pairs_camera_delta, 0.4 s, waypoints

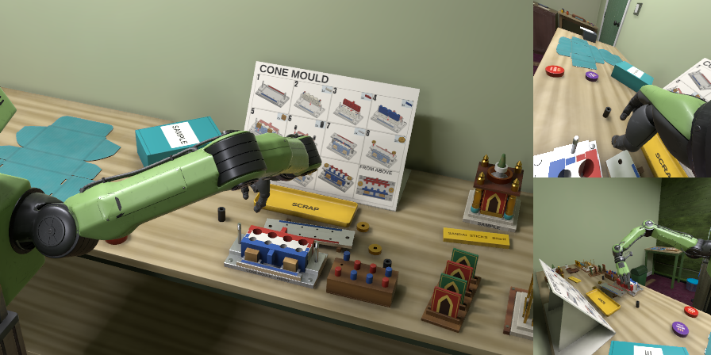R -34 53 1819, -22 80 55, -52 -58 63, 20, tips 15 22 124, 15 71 126, 6 44 74, -10 41 66. Base. Camera 1180, 1 -82 -57

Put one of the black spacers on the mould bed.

position x=-70 y=-1 z=+52 rotation rx=-2.7 ry=+16.9 rz=+7.7 grip=+1 thumb thumb_x=+0 thumb_y=+0 thumb_z=+0 index index_x=+0 index_y=+0 index_z=-1 middle middle_x=+0 middle_y=+0 middle_z=-1 ring ring_x=+0 ring_y=+0 ring_z=+0 | base forward=+0 left=+0 turn_left=+0.0
